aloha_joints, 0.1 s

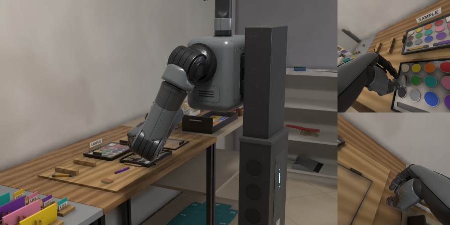R joints -9 57 -5 121 34 -63 35, 511 -387 131, 1 -1 -100, 100 -9 1, 16, tips 17 30 124, 25 63 124, 6 63 124, -13 40 67. L joints 19 21 -68 114 -11 -114 106, 406 35 64, 0 0 -100, -77 -63 0, 0, tips 16 -37 124, 25 -61 125, 6 -45 63, -14 -42 56. Torso joints 669. Base. Camera -609 1496 611, 50 -84 -21, -86 -51 -1
[0.333, 0.369, -1.186, 1.994, -0.185, -1.987, 1.858, 0.00, 0.016, -0.037, 0.124, 0.025, -0.061, 0.125, 0.006, -0.045, 0.063, -0.014, -0.042, 0.056, -0.152, 0.993, -0.089, 2.106, 0.596, -1.105, 0.609, 0.17, 0.017, 0.030, 0.124, 0.025, 0.063, 0.124, 0.006, 0.063, 0.124, -0.013, 0.040, 0.067, 0.669, 0.000, 0.000, 0.000]

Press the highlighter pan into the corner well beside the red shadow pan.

[0.418, 0.264, -1.202, 1.867, -0.153, -1.951, 1.822, 0.00, 0.018, -0.050, 0.120, 0.024, -0.050, 0.121, 0.006, -0.045, 0.063, -0.013, -0.042, 0.056, -0.150, 0.992, -0.091, 2.105, 0.595, -1.104, 0.610, 0.17, 0.017, 0.031, 0.124, 0.025, 0.063, 0.124, 0.006, 0.063, 0.124, -0.013, 0.040, 0.066, 0.669, 0.000, 0.000, 0.000]
